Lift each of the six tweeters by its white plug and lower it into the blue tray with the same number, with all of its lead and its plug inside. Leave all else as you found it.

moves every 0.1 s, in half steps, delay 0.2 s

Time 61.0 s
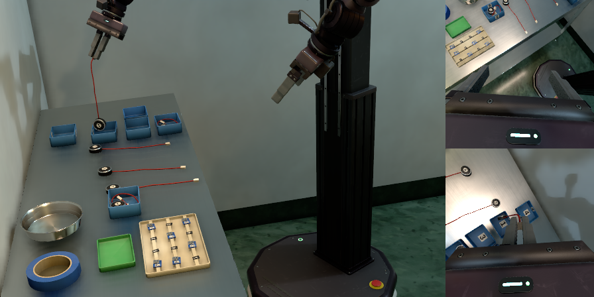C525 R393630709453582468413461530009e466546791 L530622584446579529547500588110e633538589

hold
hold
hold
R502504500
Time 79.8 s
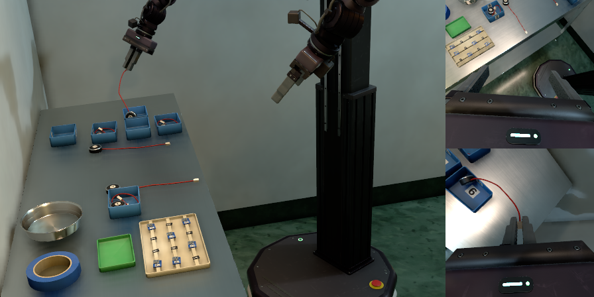C525 R405664781448582477422466553009e475539798 L530622584446579529547500588110e633538589

R582500446489534481500
R591492432481534485500
R585490428473540490500
R574492423467544492500
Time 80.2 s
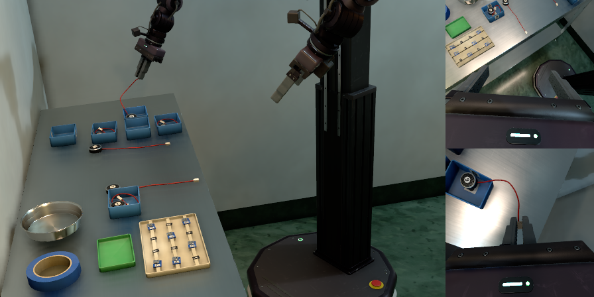C525 R416671779454588487439479576009e474539798 L530622584446579529547500588110e633538589

R552496421462552493500
R530498418458562495500
R512504421458564495500
R501512424460562493500
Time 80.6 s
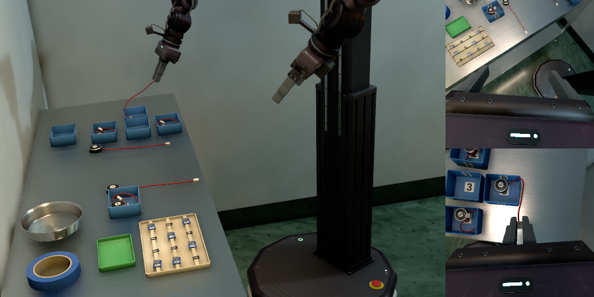C525 R432669762454587482469503595009e475538798 L530622584446579529547500588110e633538589

R499518430465558491500
R497522436467554490500
R496524440469550486500e474538472
R496526442471546484500
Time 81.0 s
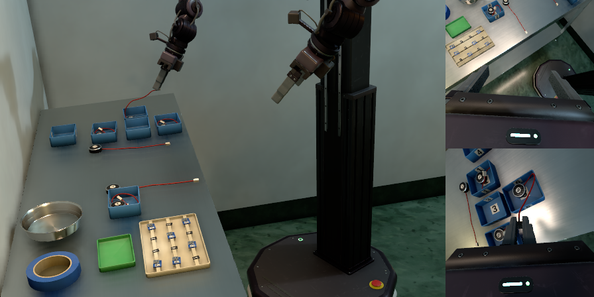C525 R433672745449583480516532593009e471546795 L530622584446579529547499588110e633538589

R492524443471546484500
R492522449467548482500
R477516460463550481500
R462510473459550483500
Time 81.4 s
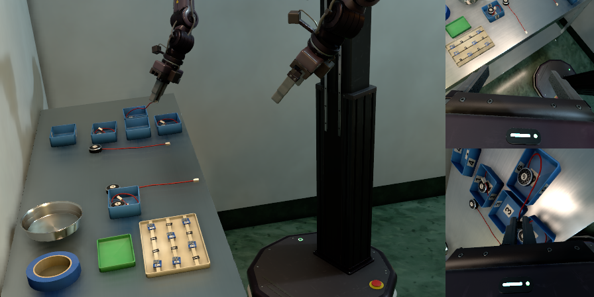C525 R431678732450584479551548571009e466554789 L530622584446579529547500588110e633538589

R445502488459552483500
R432496499461554481500
R425492507467554482500
R423490509471556484500
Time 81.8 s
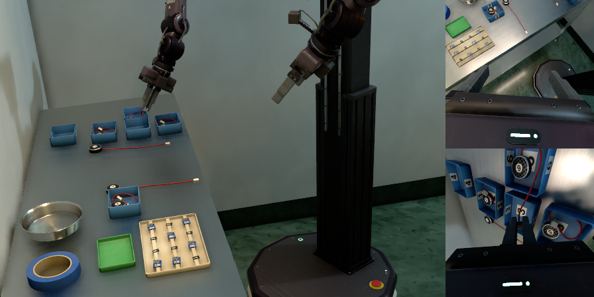C525 R422680725452583473578555529009e464558786 L530622584446579529547500588110e633538589

R429488511475558484500
R443486516475558486500
R460486523475558488500
R478488528473556488500
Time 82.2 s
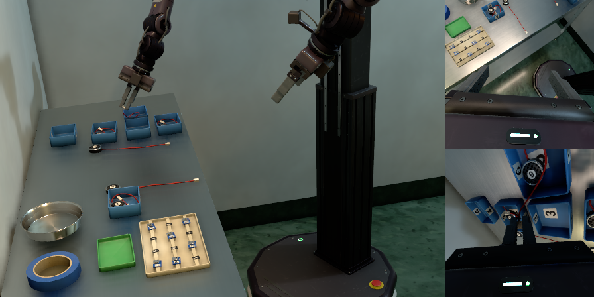C525 R406679727451583474587545481009e463559784 L530622584446579529547500588110e633538589

R496492534469552488500
R511500539467546486500
R527514542465544483500
R535528545463546479500
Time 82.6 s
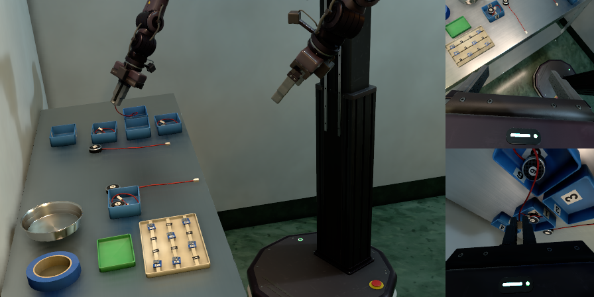C525 R400677733449583478573528438009e464558785 L530622584446579529547500588110e634538589

R539546541468552476500e500512496
R538556535474556472500
R532552528484556471500
R530544530494556470500
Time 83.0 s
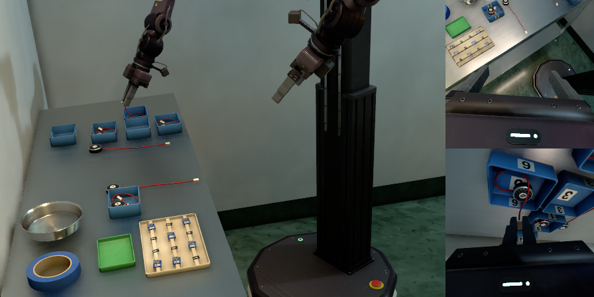C525 R407683742453584474547499411009e466558787 L530622584446579529547500588110e633538589

R522526524498554476500
R515510519497548486500
R507502511498530494500
hold
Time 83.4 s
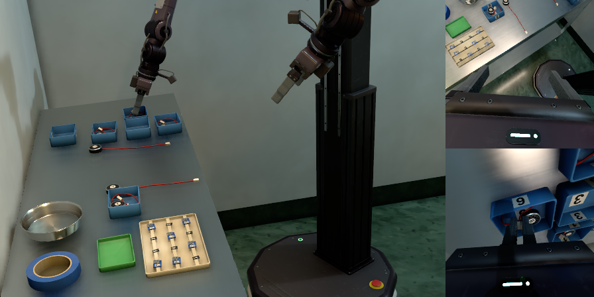C525 R412692747461591483509486401009e465563785 L530622584446579529547499588110e633538589

hold
hold
R502498502498500500510
R502498502498500500509
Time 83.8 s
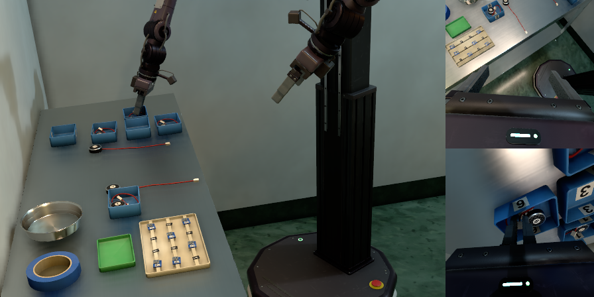C525 R413693749463592489490485402009e465563785 L530622584446579529547500588110e633538589

hold
hold
hold
hold
